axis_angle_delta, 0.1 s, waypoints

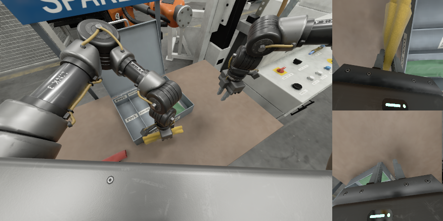R 501 -267 1041, 0 1 -100, -96 -29 -1, 30. L 321 21 944, 0 0 -100, 94 34 0, 19. Base. Head 2 58. Camera 119 2 1492, 53 2 -85, 4 -100 0

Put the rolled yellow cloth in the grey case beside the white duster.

right position: 0.0 0.0 0.0
left position: 2.6 1.7 2.2; rotation: 0.00 0.01 -1.00 11.1; gripper: 1.0
base: 0.0 0.0 0.0
head: 0.1 0.0
